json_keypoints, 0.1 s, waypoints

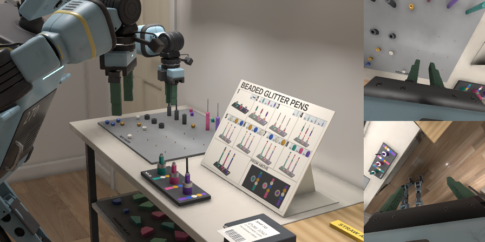R 424 -288 1133, 0 0 -100, 0 -100 0, 110. L 439 406 952, 0 -1 -100, 58 -82 1, 24. Base. Camera 688 -1443 1454, -11 95 -30, 99 11 0
{"right": {"points": [424.1, -288.8, 1253.2, 424.3, -223.4, 1133.4, 424.4, -353.4, 1133.0]}, "left": {"points": [439.3, 407.4, 1071.8, 452.1, 388.0, 952.0, 426.6, 424.2, 951.6]}, "base": [0.0, 0.0, 0.000]}

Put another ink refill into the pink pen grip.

{"right": {"points": [424.5, -287.6, 1253.4, 424.5, -222.6, 1133.5, 424.5, -352.6, 1133.4]}, "left": {"points": [442.9, 459.2, 1072.9, 453.4, 440.3, 952.8, 427.7, 476.4, 953.1]}, "base": [-0.7, 0.4, 0.000]}
